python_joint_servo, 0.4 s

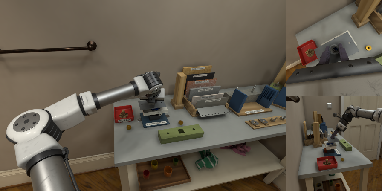R joints -21 101 81 109 109 74 -61, 738 -338 945, 53 -34 -78, -53 -85 1, 28. Torso joints 526. Camera 250 -40 1339, 75 -38 -54, -45 -89 0
arm.servo_j([-0.369, 1.769, 1.415, 1.899, 1.906, 1.287, -1.065])
arm.gripper.move(0.028)
torso.move(0.526)

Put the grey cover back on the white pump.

arm.servo_j([-0.297, 1.750, 1.457, 1.818, 1.944, 1.261, -1.060])
arm.gripper.move(0.000)
